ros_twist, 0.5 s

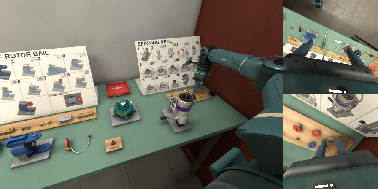R 462 -606 34, 0 0 -100, 47 -88 0, 32. L 379 365 354, 0 0 -100, 0 100 0, 110. Base. Head -29 38. Camera 105 -42 444, 69 -38 -62, -48 -88 0

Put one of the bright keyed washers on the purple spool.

right_twist: {linear: {x: 0.002, y: 0.001, z: -0.011}, angular: {x: 0.00, y: 0.00, z: 0.01}}
right_gripper: {position: 0.014}
left_twist: {linear: {x: 0.000, y: 0.000, z: 0.000}, angular: {x: 0.00, y: 0.00, z: 0.00}}
left_gripper: {position: 0.110}
cmd_vel: {linear: {x: 0.000, y: 0.000}, angular: {z: 0.000}}
head: {pan: 0.00, tilt: 0.00}
